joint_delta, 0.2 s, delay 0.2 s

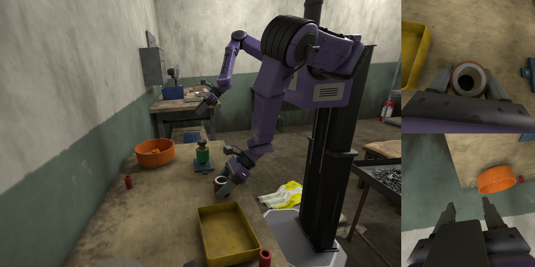R joints 133 37 28 129 17 49 100, 533 -166 1002, 73 13 -67, -17 99 0, 58. L joints 110 35 11 122 -18 65 131, 462 293 825, 70 8 -71, 12 -99 0, 62. Torso joints 811. Camera 494 865 1246, 3 -94 -34, -100 -1 -7

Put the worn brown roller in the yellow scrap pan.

R501500500501501500499500 L655540426577558456484490
